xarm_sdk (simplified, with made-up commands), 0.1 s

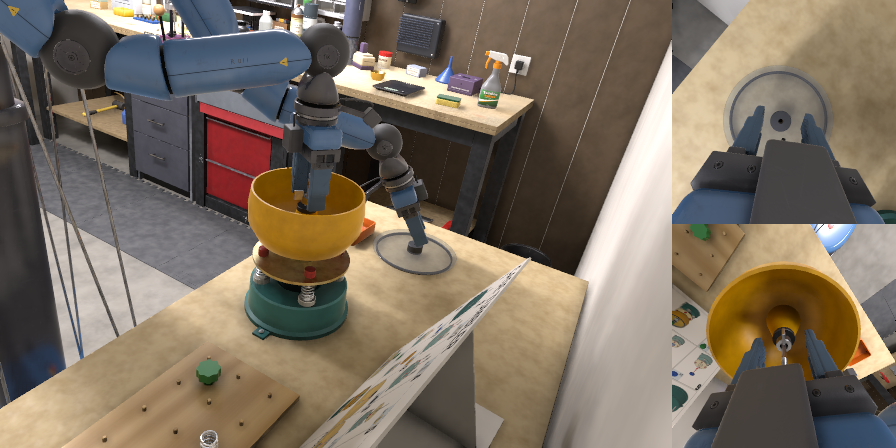R 517 175 226, 0 0 -100, -83 56 0, 58. L 614 502 56, 44 23 -87, 47 -88 0, 54. Camera 904 -464 572, -40 79 -47, 85 51 12
right.set_servo_cartesian([517.0, 175.2, 225.5, 179.9, 0.0, -123.8])
right.set_gripper_position(522)
left.set_servo_cartesian([614.0, 502.1, 56.2, 180.0, -30.0, 27.9])
left.set_gripper_position(489)

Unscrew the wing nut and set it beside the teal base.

right.set_servo_cartesian([517.3, 175.5, 225.1, 179.9, 0.0, -126.1])
right.set_gripper_position(161)
left.set_servo_cartesian([613.9, 502.1, 56.3, 179.9, -29.9, 27.9])
